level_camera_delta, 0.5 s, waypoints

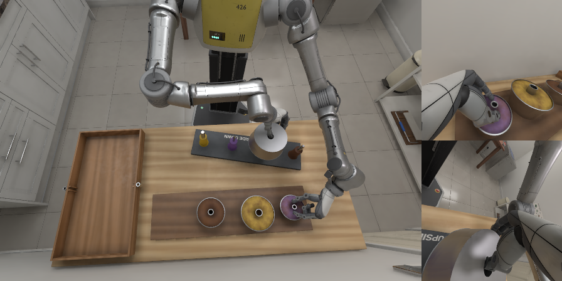R 266 760 360, 25 90 -35, 66 11 75, 51, tips 13 17 134, 25 86 136, 6 83 135, -11 78 131. L 340 849 54, -70 71 3, 5 0 100, 15, tips 15 -29 135, 17 -73 136, 7 -47 80, -11 -44 71. Base. Camera 937, -1 92 38, 100 1 0

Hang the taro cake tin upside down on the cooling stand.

R499496500500500500503t500498499i500501500m500502500r500502500 L500501500500500500485t502490500i501511500m499500500r500500500 B500500500
